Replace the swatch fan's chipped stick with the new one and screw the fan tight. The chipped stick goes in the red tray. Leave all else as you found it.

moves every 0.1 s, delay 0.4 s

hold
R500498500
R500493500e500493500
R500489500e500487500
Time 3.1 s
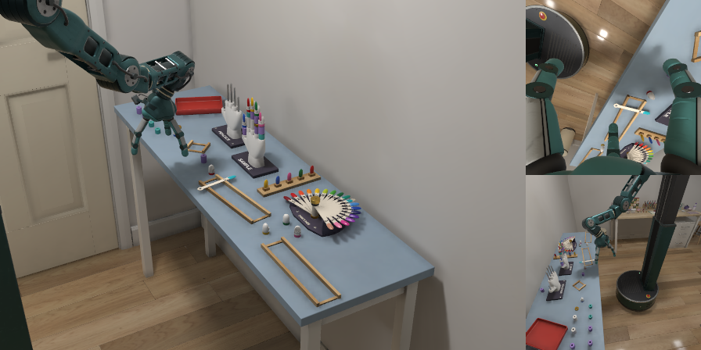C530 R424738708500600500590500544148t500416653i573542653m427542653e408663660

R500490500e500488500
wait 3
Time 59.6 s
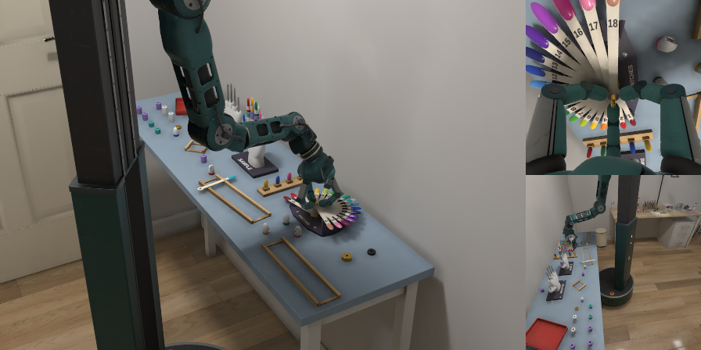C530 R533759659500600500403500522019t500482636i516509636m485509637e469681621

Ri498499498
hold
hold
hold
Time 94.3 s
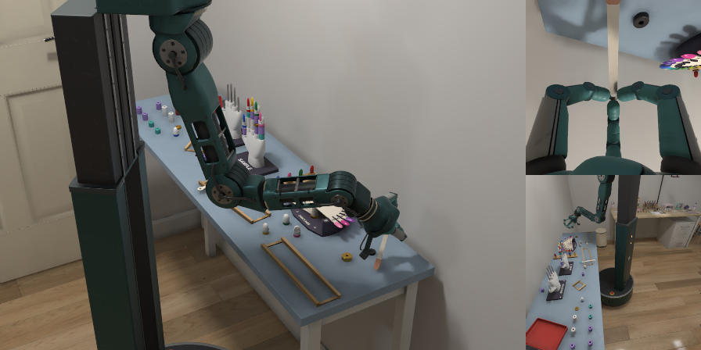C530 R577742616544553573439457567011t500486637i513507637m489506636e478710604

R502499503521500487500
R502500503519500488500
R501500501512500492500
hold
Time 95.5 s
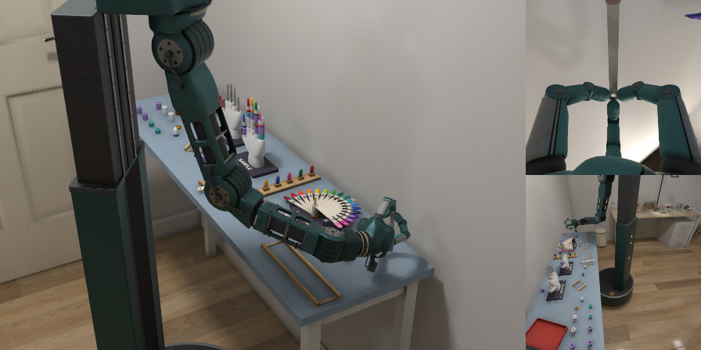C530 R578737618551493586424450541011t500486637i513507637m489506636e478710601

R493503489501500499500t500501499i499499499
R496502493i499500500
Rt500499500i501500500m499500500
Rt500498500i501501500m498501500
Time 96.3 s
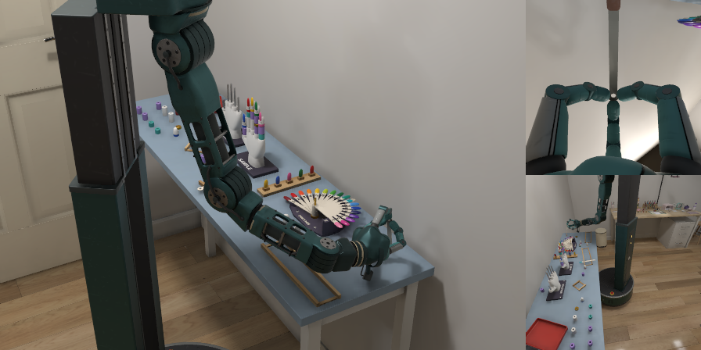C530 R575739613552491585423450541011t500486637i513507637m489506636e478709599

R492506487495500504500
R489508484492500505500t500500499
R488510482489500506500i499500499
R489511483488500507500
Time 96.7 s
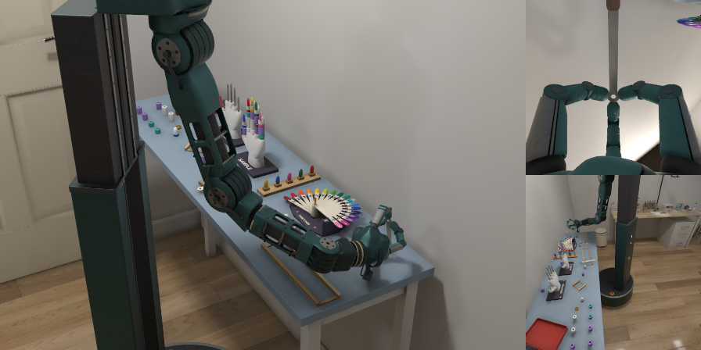C530 R575739612551492585424450541015t500484637i514508637m487508636e478709599

R491512485489500508500
R492514487489500508500
R493515487488500508500
R493515489487499508500
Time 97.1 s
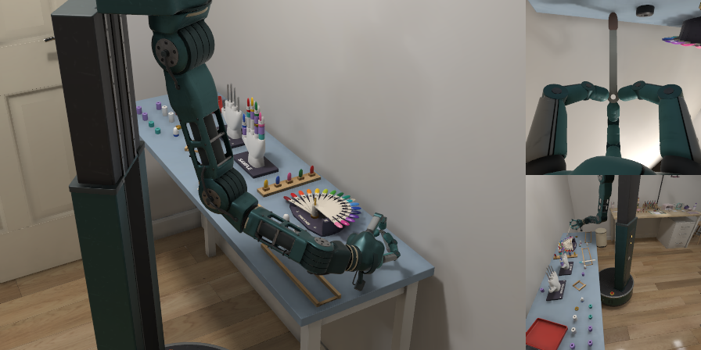C530 R570744605552508585428451548015t500484636i514508637m487508636e475710598

R494516491487500508500
R495517492486500508500
R496517493486500509500
R497517495486500509500
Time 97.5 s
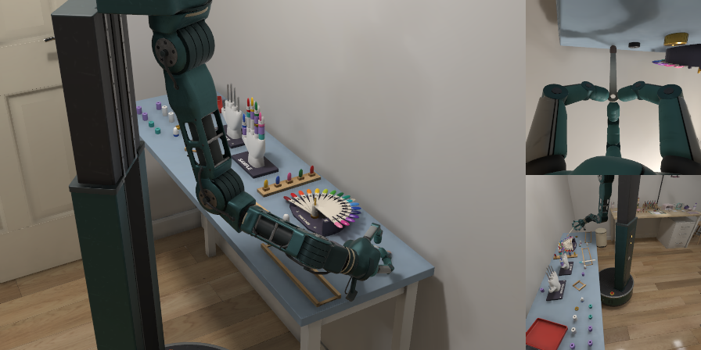C530 R567751599550529582433452557015t500484636i514508636m487508636e474710598

R497516497486500509500t500497500i503502500m497502500
R498510498491500506500t500492500i507504500m492505500
R500503499496500502500t500491500i508505500m492505500
hold
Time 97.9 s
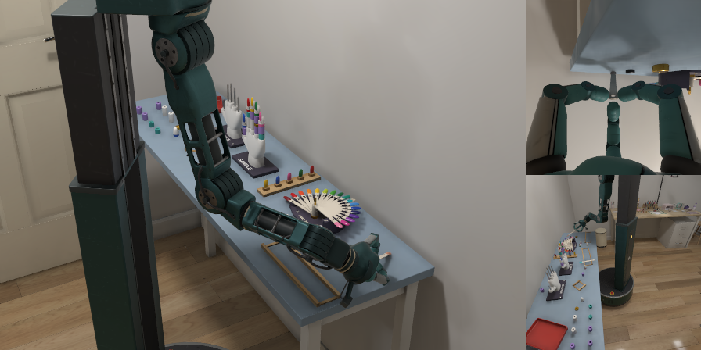C530 R565759595544551574439457566015t500484636i514508636m487508636e473711599

hold
hold
hold
hold
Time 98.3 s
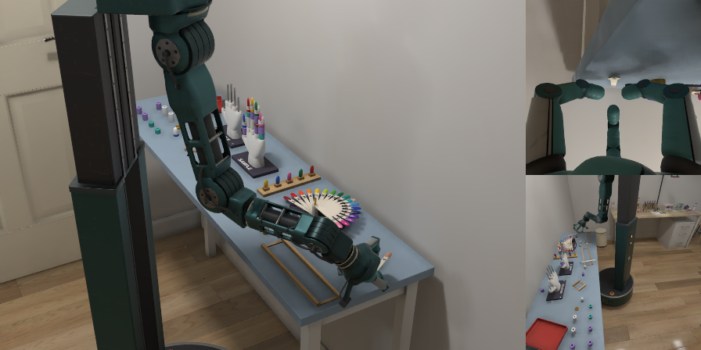C530 R564762594541562567442461571030t500476636i520512636m480511636e473711600

hold
R499495499496500503500t500504500i498499500m502499500
R498490499490499507500t500506500i496498500m504498500
R497491505484497509500
R495496511480495510500t500504500i496498500m504498500
R494497515476494512500t500499500i499499499m501499499
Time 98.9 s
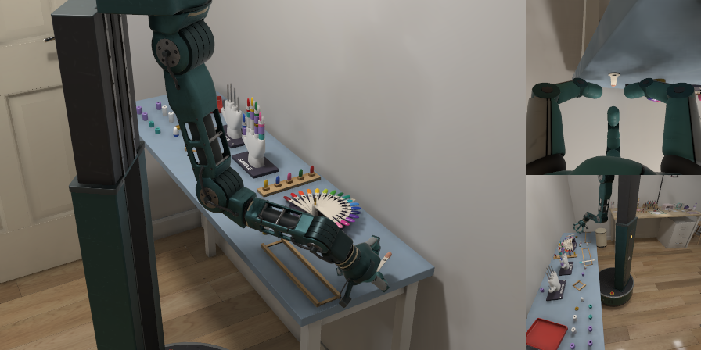C530 R564762594540562567442461571034t500474636i522513636m478512636e473711600

R494497516474493513500t500499500i499499499m501499499
R495497517473492513500i499500500m501500500
R495498516474493513500i499499500m501499500
R495498515476494512500t500501500
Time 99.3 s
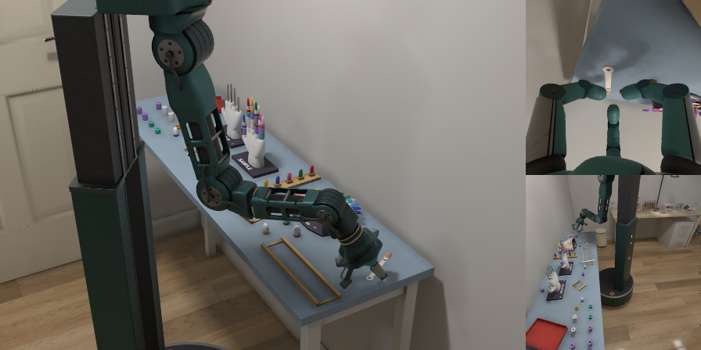C530 R561760596528582549443473577024t500480636i518510636m482510636e473711603

R495498512480494510500t500502500i499499500m501499500
R497499507488496506500t500501500
hold
hold
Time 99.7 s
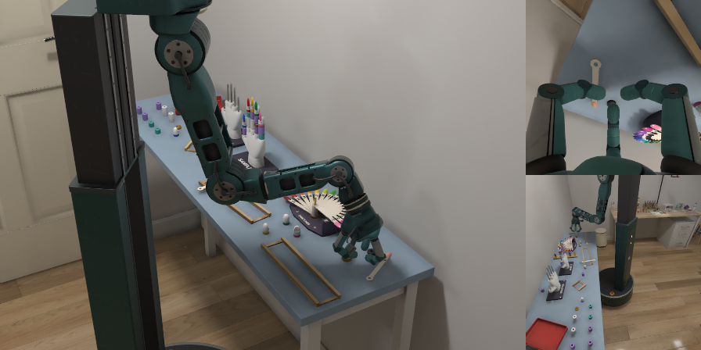C530 R559759602510598519438491578024t500479636i517510636m483510636e477710609

Rt500501500
hold
R500498500i499500500m501500500
R500493500e500494500
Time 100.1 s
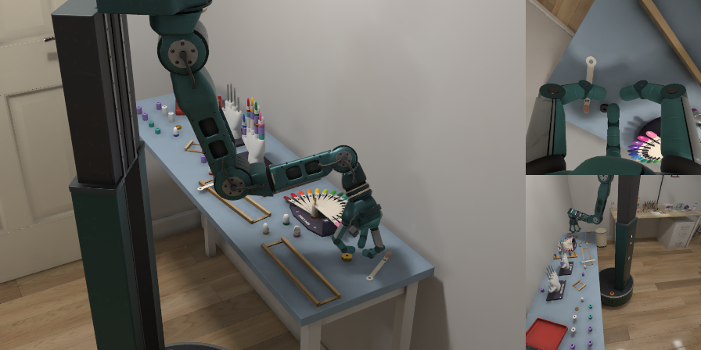C530 R557759605500600499434501575021t500480636i516509636m484509636e480710612

R500486500m500500501e500486500
R500479500e500480500
R500474500e500479500
R500475500i500500501e500479500
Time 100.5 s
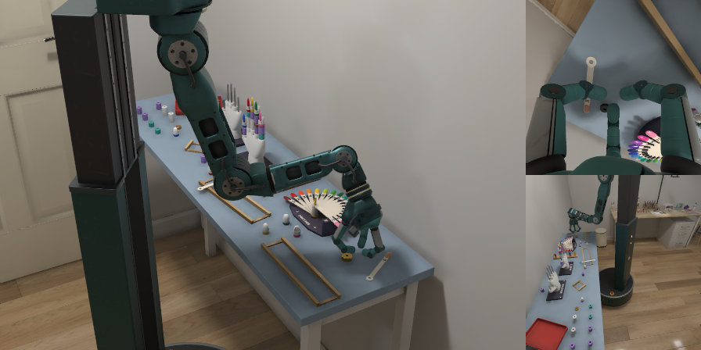C530 R557758605500600500434500575020t500481636i516509636m484509636e480710612

R500479500e500479500
R500479500e500479500
R500480500e500479500
R500479500e500479500
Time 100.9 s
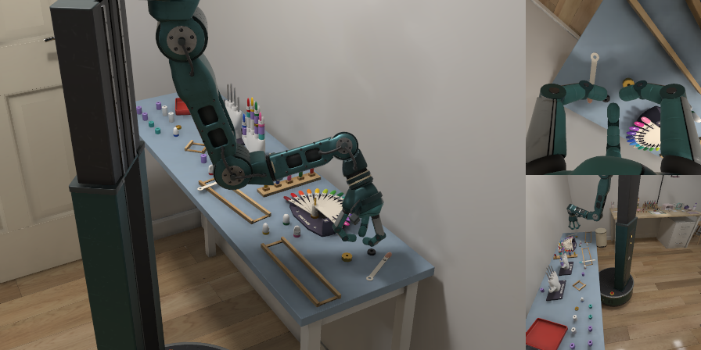C530 R557748605500600500434500575020t500481636i516509636m484509637e480702612

R500480500e500479500
R500480500e499479500
R500480500e499479500
R500483500e499479500
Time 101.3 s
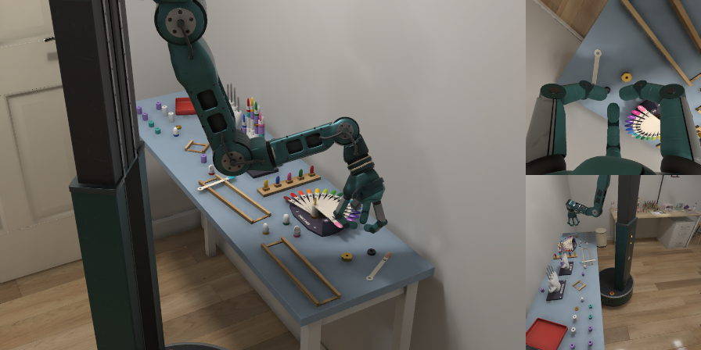C530 R557739605500600500434500575020t500481636i516509637m484509637e480693612

R500490500e499484500
hold
hold
hold
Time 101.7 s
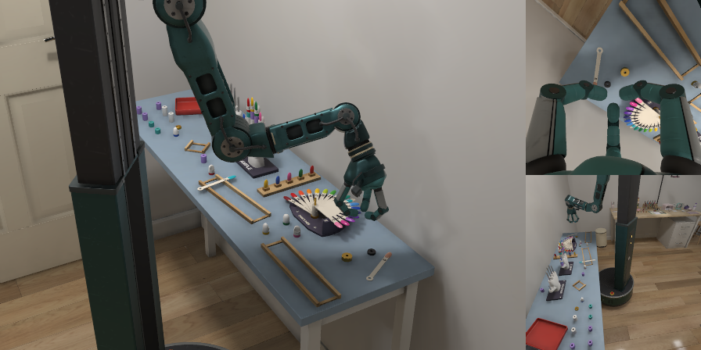C530 R557730605500600500434500575020t500481636i516509637m484509637e480684612

hold
R496502509500496500500
R492506519500492500500
R486511532500486500500
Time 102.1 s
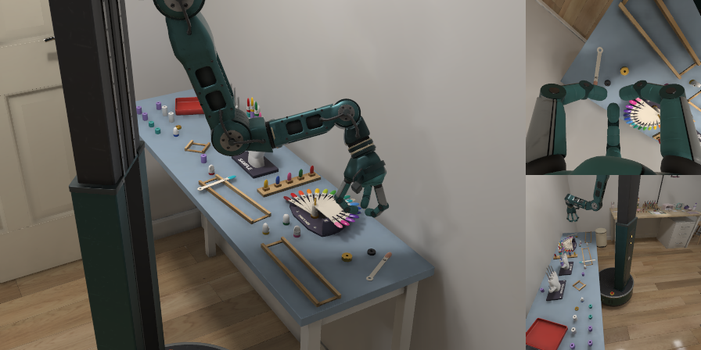C530 R557729605500600500434500575020t500481636i516509637m484509637e480680612

R482515544500481500500
R478518552500478500500
R477520555501476500500
R477521555501475500500
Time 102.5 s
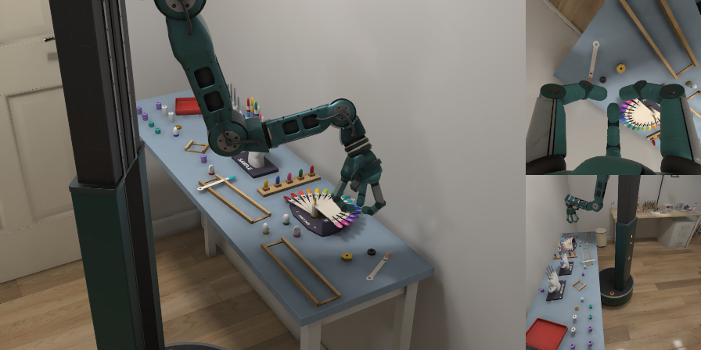C530 R555731610500600500428500570020t500481636i516509637m484509637e478680613

R476521556501475500500
R477520555501476500500
R478520552501477500500
R484520540501483500500
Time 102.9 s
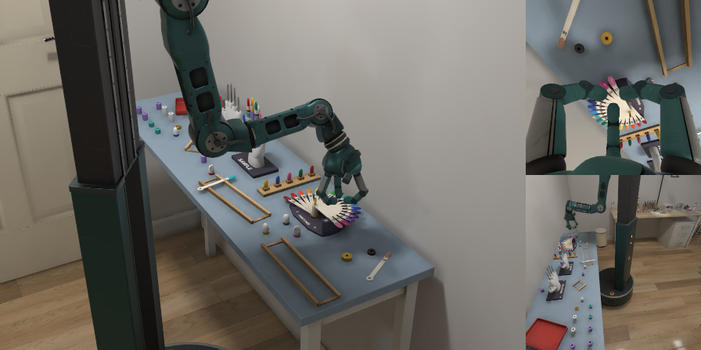C530 R545739633500600499409500541020t500481636i516509637m484509637e469682615

R490520525501490500500
R496513511501495500500
hold
hold
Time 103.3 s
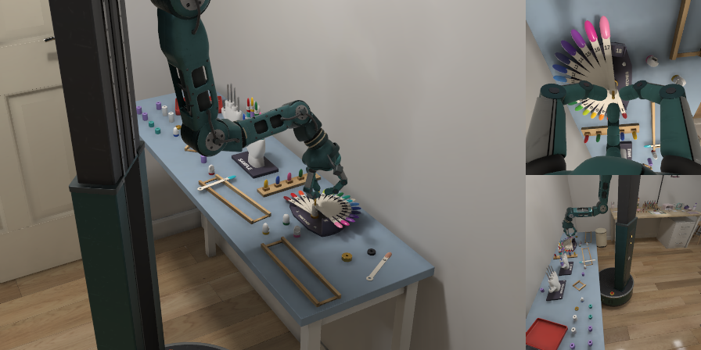C530 R534748655500600499400501507020t500481636i516509637m484509637e465682616

hold
R500506500
R500512500
R500514499
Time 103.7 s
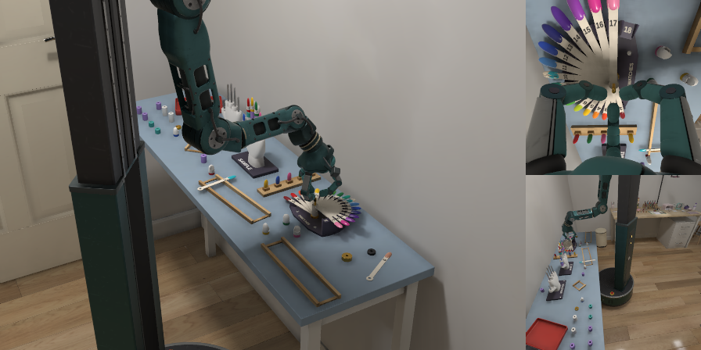C530 R533753659501600500400501501020t500481636i516509637m484509637e465682618

R501514499
R501510500
R500505500
hold
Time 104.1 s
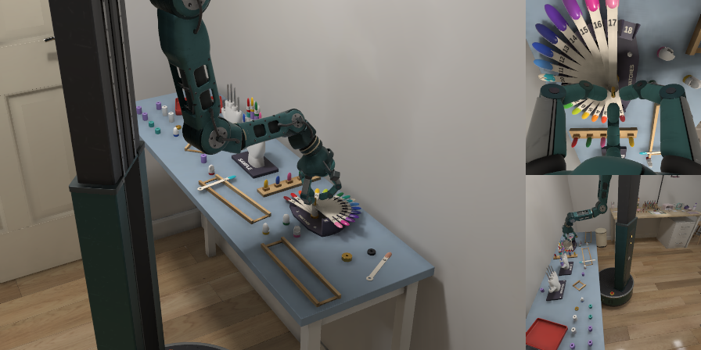C530 R532756659500600500400500501020t500481636i516509637m484509637e466682618

R499501500
Rt500503501i497498500m503498500
Rt500505501i495497500m505497500
Rt500505500
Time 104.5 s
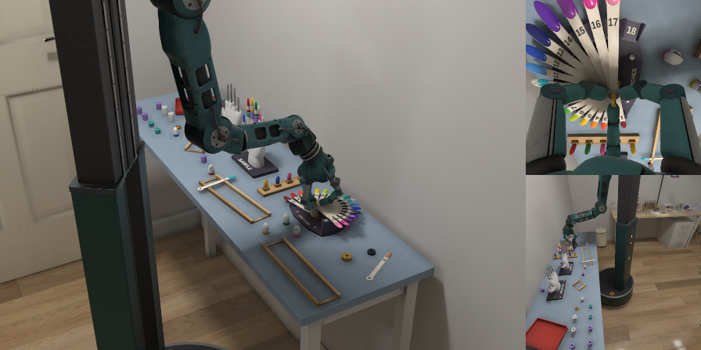C530 R533760659501600500400501501020t500481636i516509637m484509637e467682619

Rt500505500i495497500m505497500
Rt500500499i499500499m505497499
Rm505497500
Rt500502498i497498497m502499498
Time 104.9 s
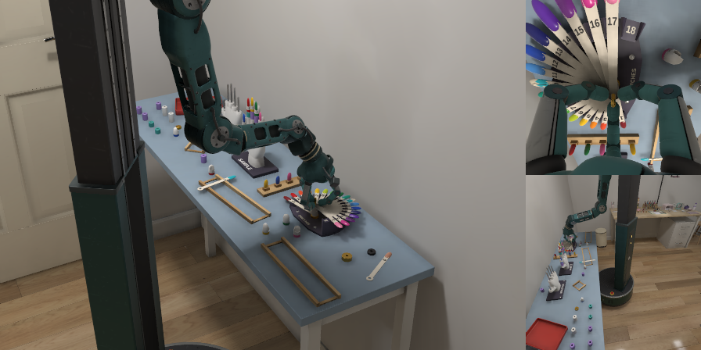C530 R533760659501600500400501501016t500484637i514508637m486508637e467682619

hold
hold
hold
R500497500
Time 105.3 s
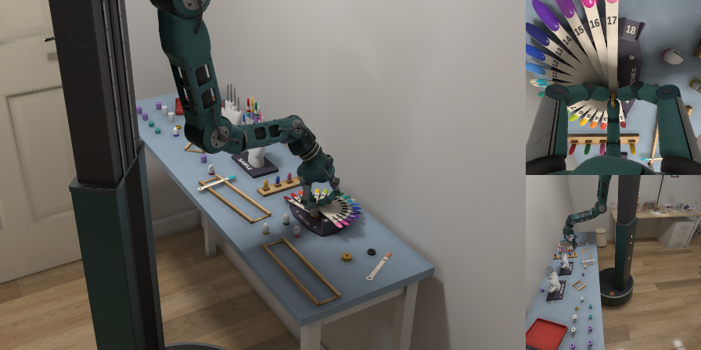C530 R532760659501600500400501501011t500485637i513507637m490506638e467682619

R500494500
R501491500
R500489500
R500487500
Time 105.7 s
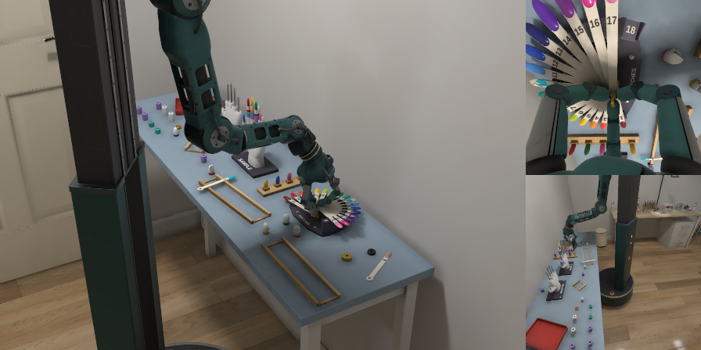C530 R532760659501600500400501501011t500485637i513507637m490506637e467682619

R500487500
R500488500
R500489499
R500493499
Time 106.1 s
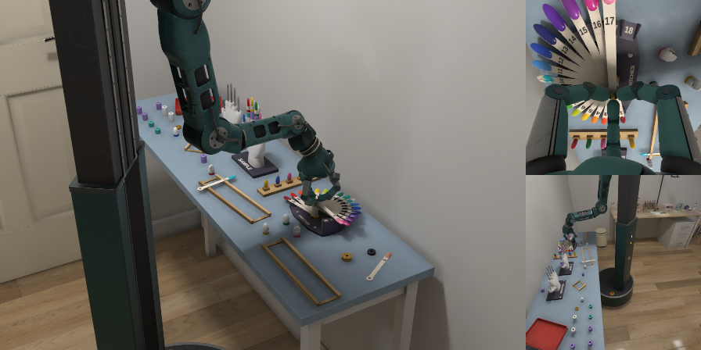C530 R532755659501600500400501501011t500485637i513507637m490506637e466682618

hold
hold
R501498487500510500500
R502496472500522501500
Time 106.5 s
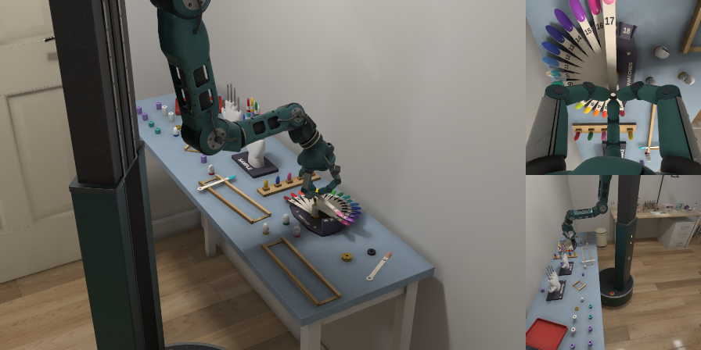C530 R533750659501600500400501501011t500485637i513507637m490506637e465682617

R502498456500534501500
R502499444500543500500
R502500437500549500500
R503500435499551500500
